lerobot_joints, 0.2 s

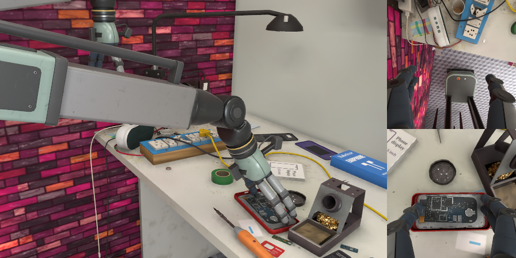R joints 8 75 198 -10 -48 105, 746 -297 26, 43 -19 -88, -31 -95 5, 111, tips 0 -65 146, 12 63 147, -12 65 147. L joints 0 98 170 0 -98 90, 635 173 239, 0 0 -100, 0 -100 0, 126, tips 0 75 145, 12 -74 147, -12 -74 147. Torso joints 646. Camera 148 -692 440, 64 69 -34, 73 -68 1
{"right_j1.pos": 7.9, "right_j2.pos": 74.6, "right_j3.pos": 197.7, "right_j4.pos": -9.8, "right_j5.pos": -47.9, "right_j6.pos": 104.6, "right_grip.pos": 88, "right_thumb_x.pos": 0.0, "right_thumb_y.pos": -64.5, "right_thumb_z.pos": 145.8, "right_index_x.pos": 11.5, "right_index_y.pos": 62.5, "right_index_z.pos": 147.1, "right_middle_x.pos": -11.5, "right_middle_y.pos": 64.5, "right_middle_z.pos": 146.9, "left_j1.pos": 0.3, "left_j2.pos": 97.6, "left_j3.pos": 170.0, "left_j4.pos": 0.0, "left_j5.pos": -97.6, "left_j6.pos": 89.7, "left_grip.pos": 100, "left_thumb_x.pos": 0.0, "left_thumb_y.pos": 75.2, "left_thumb_z.pos": 145.4, "left_index_x.pos": 11.5, "left_index_y.pos": -74.1, "left_index_z.pos": 146.5, "left_middle_x.pos": -11.5, "left_middle_y.pos": -74.1, "left_middle_z.pos": 146.5, "t1.pos": 646.4}

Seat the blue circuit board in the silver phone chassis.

{"right_j1.pos": 7.9, "right_j2.pos": 75.8, "right_j3.pos": 194.6, "right_j4.pos": -9.6, "right_j5.pos": -49.0, "right_j6.pos": 104.3, "right_grip.pos": 81, "right_thumb_x.pos": 0.0, "right_thumb_y.pos": -59.4, "right_thumb_z.pos": 145.8, "right_index_x.pos": 11.5, "right_index_y.pos": 58.5, "right_index_z.pos": 147.0, "right_middle_x.pos": -11.5, "right_middle_y.pos": 58.2, "right_middle_z.pos": 146.5, "left_j1.pos": 0.3, "left_j2.pos": 97.6, "left_j3.pos": 170.0, "left_j4.pos": 0.0, "left_j5.pos": -97.6, "left_j6.pos": 89.7, "left_grip.pos": 100, "left_thumb_x.pos": 0.0, "left_thumb_y.pos": 75.2, "left_thumb_z.pos": 145.4, "left_index_x.pos": 11.5, "left_index_y.pos": -74.1, "left_index_z.pos": 146.5, "left_middle_x.pos": -11.5, "left_middle_y.pos": -74.1, "left_middle_z.pos": 146.5, "t1.pos": 646.4}
